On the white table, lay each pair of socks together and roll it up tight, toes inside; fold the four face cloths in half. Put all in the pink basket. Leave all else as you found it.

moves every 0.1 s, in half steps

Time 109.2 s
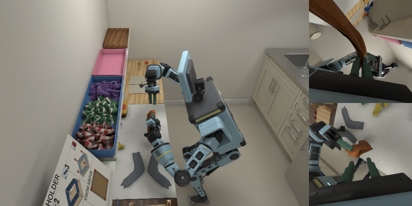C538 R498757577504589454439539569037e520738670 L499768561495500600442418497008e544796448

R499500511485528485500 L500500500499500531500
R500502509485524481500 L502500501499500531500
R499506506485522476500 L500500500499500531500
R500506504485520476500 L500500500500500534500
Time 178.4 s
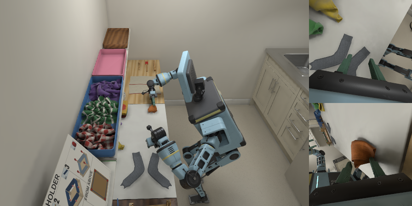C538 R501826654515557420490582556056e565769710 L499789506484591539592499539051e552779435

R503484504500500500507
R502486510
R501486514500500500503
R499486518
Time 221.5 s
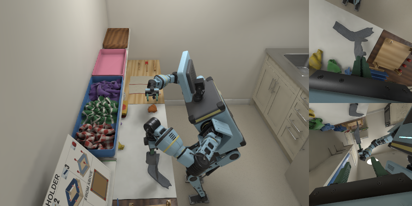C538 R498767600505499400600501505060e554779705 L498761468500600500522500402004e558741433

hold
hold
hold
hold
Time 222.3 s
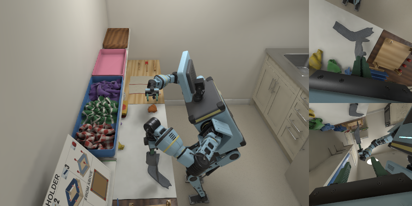C538 R498767600505499400600501505060e554779705 L498761468500600500522500402004e558741433

hold
hold
hold
hold
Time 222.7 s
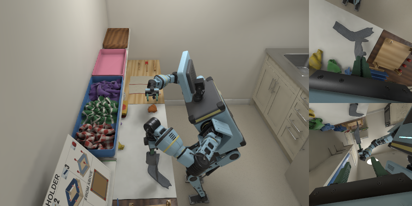C538 R498767600505499400600501505060e554779705 L498761468500600500522500402004e558741433

hold
hold
hold
hold
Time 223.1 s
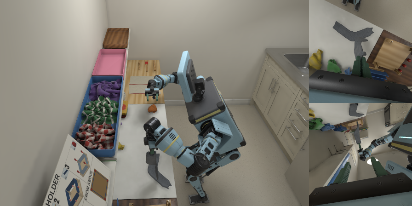C538 R498767600505499400600501505060e554779705 L498761468500600500522500402004e558741433

hold
hold
hold
hold
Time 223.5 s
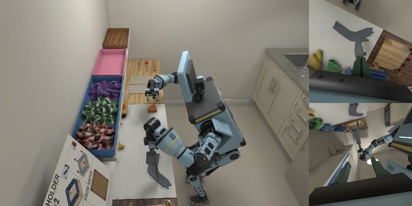C538 R498767600505499400600501505060e554779705 L498761468500600500522500402004e558741433

hold
hold
hold
hold
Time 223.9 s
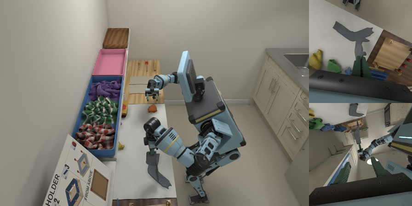C538 R498767600505499400600501505060e554779705 L498761468500600500522500402004e558741433

hold
hold
hold
hold
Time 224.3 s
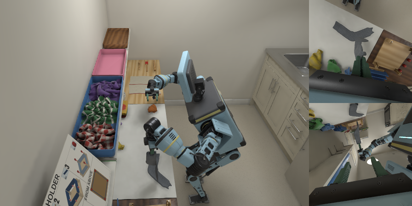C538 R498767600505499400600501505060e554779705 L498761468500600500522500402004e558741433

hold
hold
hold
hold
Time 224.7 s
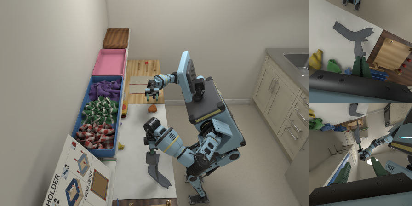C538 R498767600505499400600501505060e554779705 L498761468500600500522500402004e558741433

L508502502500502500500
L518504505
L528508508501502498500
L533510511501504498500
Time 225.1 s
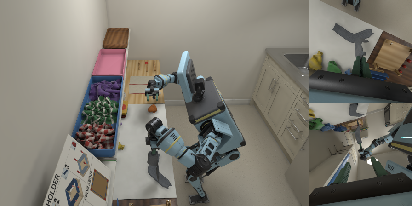C538 R498767600505499400600501505060e554779705 L502762469500600500520500402004e560742432

L529512513
L521516516500502500500
L512520520
L503520524
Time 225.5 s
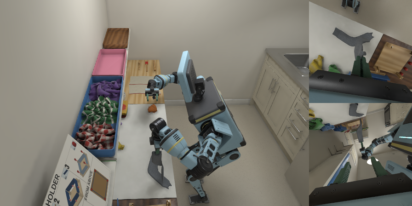C538 R498767600505499400600501505060e554779705 L506765473500600500519500402004e562744431

L497520528
L493522530
L492522532e486494509
L490522531
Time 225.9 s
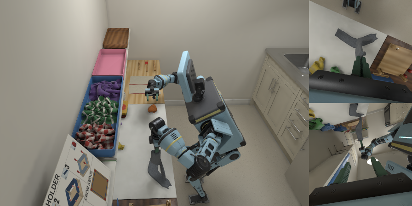C538 R498767600505500400600501505060e554779705 L505770479500600500519500402004e559744432

L490520531
L490524531
L489526528
L490526527
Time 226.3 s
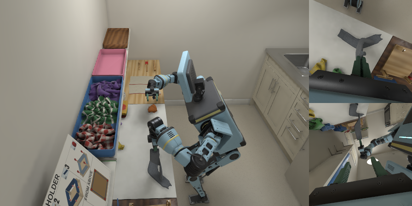C538 R498767600505500400600501505060e554779705 L503775486500600500519500402004e555744434

L490526527
L491528529
L492528528
L491528525500502500500
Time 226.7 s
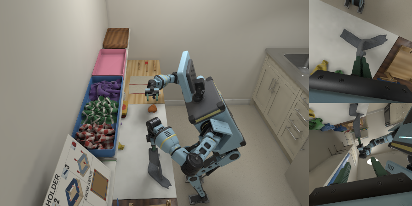C538 R498767600505500400600501505060e554779705 L500781492500600500519500402004e551746436

L491528525
L493530526500504500500
L494532524e485502510
L494530524502504501500
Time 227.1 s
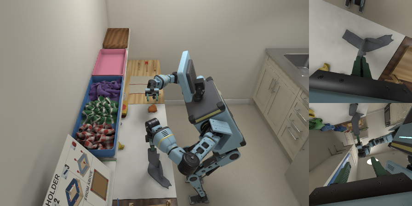C538 R498767600505500400600501505060e554779705 L499788497500600500516500401004e547747439

L494530524502504501500
L495530522500504500500
L495524518500504500500
L496516512
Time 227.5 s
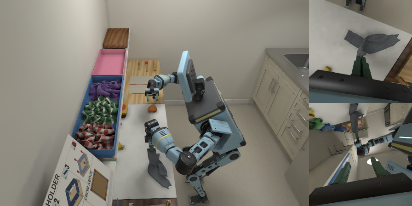C538 R498767600505500400600501505060e554779705 L497793502500600500514500401004e544749441

L499508506
hold
hold
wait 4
L497506494500502500500
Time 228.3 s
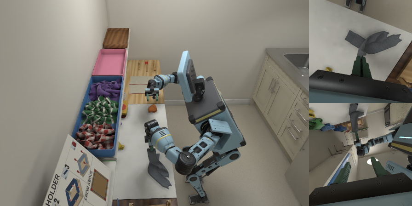C538 R498767600505499400600501505060e554779705 L497795503500600500513500401004e543749441

L494512490
L492518485500504500500
L492522482498506499500
L492524482498506499500
